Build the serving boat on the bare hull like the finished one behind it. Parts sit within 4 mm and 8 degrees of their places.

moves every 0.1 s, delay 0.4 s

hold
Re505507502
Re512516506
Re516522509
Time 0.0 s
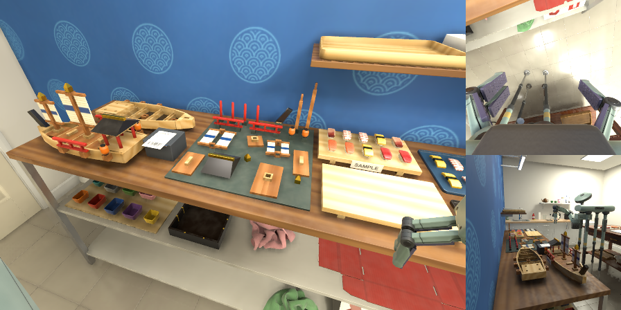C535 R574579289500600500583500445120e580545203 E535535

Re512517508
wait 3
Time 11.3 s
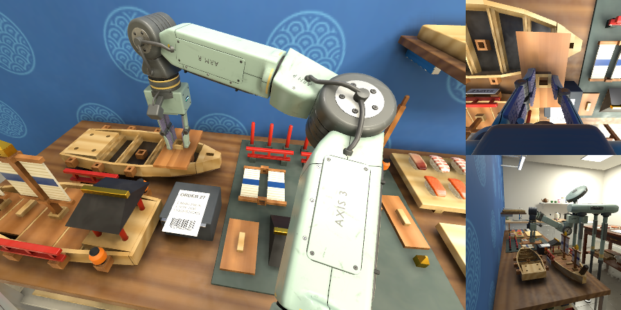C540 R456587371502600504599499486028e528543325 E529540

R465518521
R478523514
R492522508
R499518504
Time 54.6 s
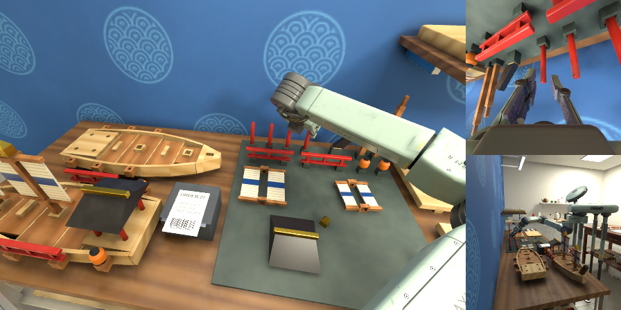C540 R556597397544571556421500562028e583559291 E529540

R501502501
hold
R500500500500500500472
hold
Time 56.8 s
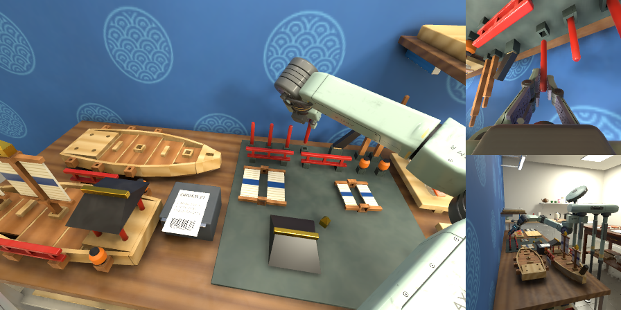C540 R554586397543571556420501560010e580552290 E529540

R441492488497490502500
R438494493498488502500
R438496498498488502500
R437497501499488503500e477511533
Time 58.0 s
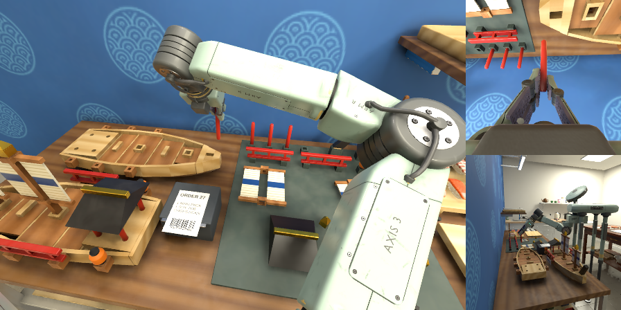C540 R479575386514575564402502518010e552547316 E529540

R437500507502486502500
R437500508503487503500
R438500509503488502500
R437500510503488502500
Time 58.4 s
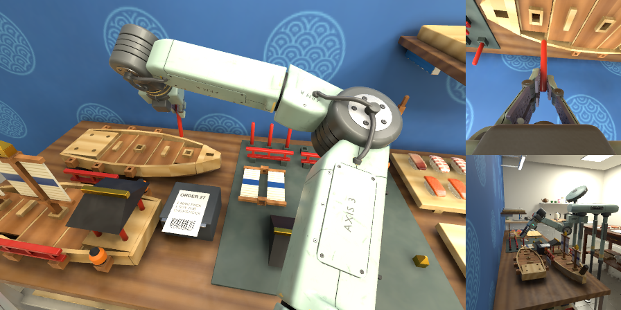C540 R452575389498575566400499499010e536548324 E529540

R438501511503489502500
R439501512503490501500
R439501515503491500500
R440502517502494498500
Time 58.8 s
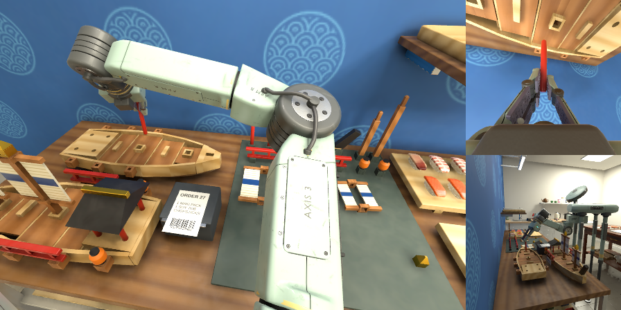C540 R424575392484573566402497480010e517550330 E529540

R446506518502496498500
R451510517502497498500
R466513514
R479515510
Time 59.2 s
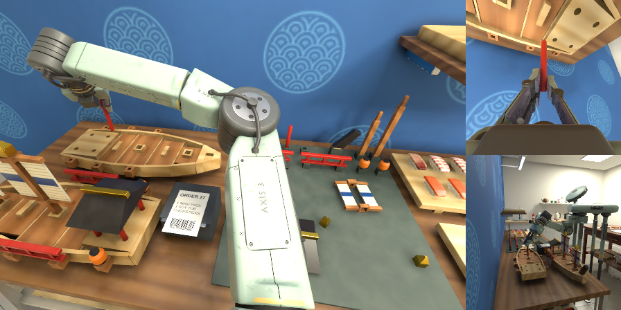C540 R394576398475572565406498466010e493552330 E529540

R492515507
R498512504
R500506502
R500502501
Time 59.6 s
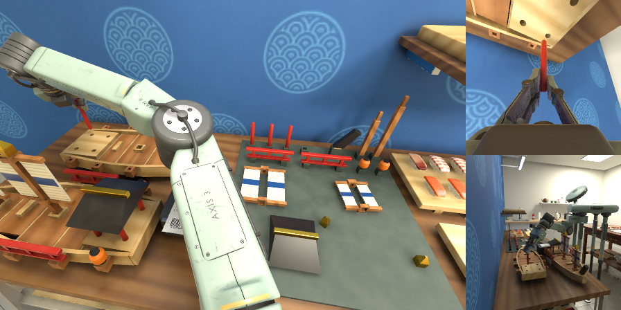C540 R379580402474571565407501463010e474557326 E529540

hold
hold
hold
hold
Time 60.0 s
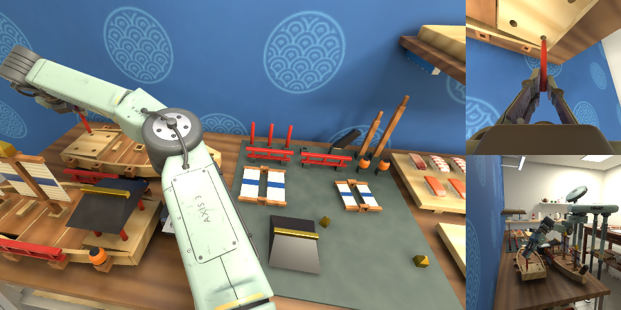C540 R377584404474571566407501463010e473559326 E529540

R501502500
R501503500
R501504500
R500505500
R500506500
R500505500
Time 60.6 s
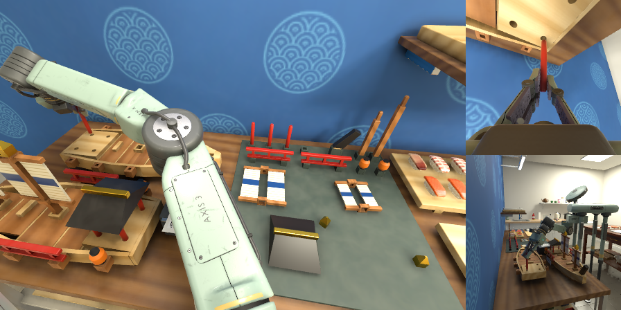C540 R377585404474571566407500463010e474559326 E529540

R500503500
hold
hold
R500500500
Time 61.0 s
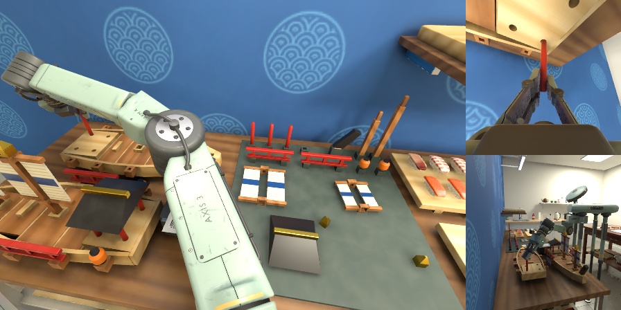C540 R377587404474571566407501463010e474560327 E529540

R500501500
R500503500
R500507500
R500511500
R500514500
R500515500
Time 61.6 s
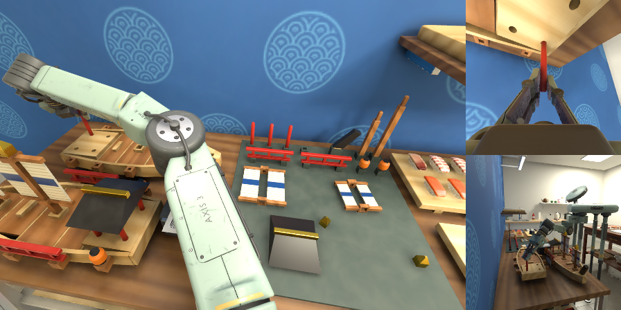C540 R377588404474571566407501463010e474560327 E529540

R500513500
R500509500
R500505500
hold
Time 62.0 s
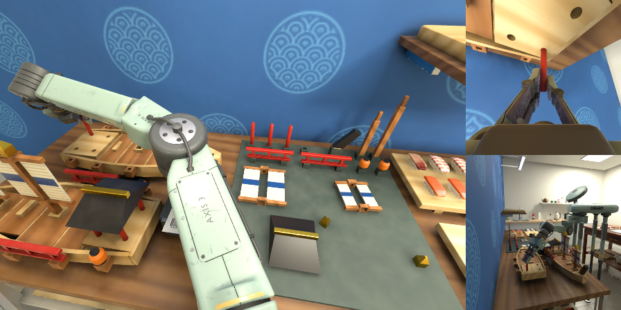C540 R377594404474571566407501463010e475563328 E529540

hold
hold
hold
R500501500
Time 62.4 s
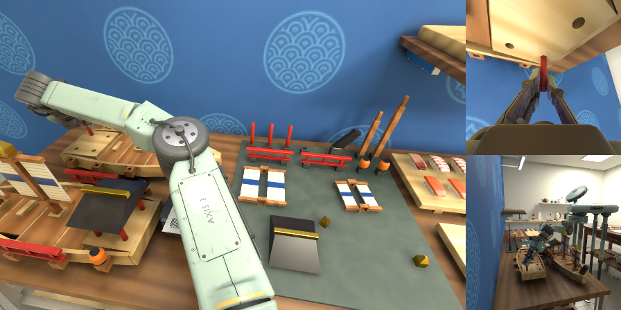C540 R377596404474571566407501463010e476564328 E529540

hold
R500502500
hold
hold
R500502500500499500511
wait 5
R501497497
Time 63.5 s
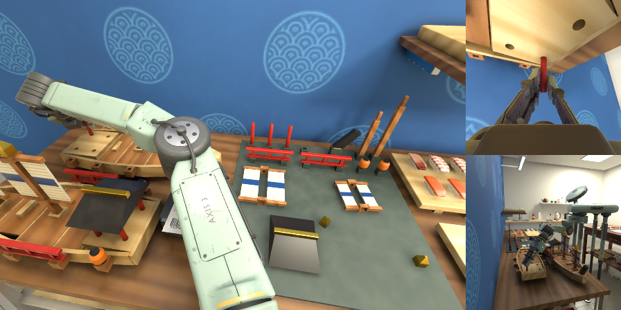C540 R377597404474571566407501462018e476564328 E529540

R503492493
R505485487500500500511
R508480483499500499500
R514479481499499498500
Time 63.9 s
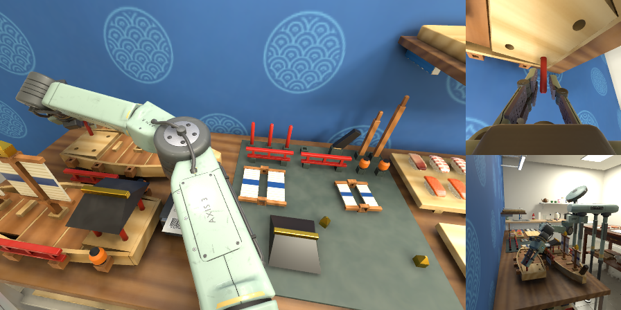C540 R377596403474571566407501462021e477564328 E529540

R524481482499499496500
R537486486497498494500
R550490492496496492500e541491505
R559495497495495490500
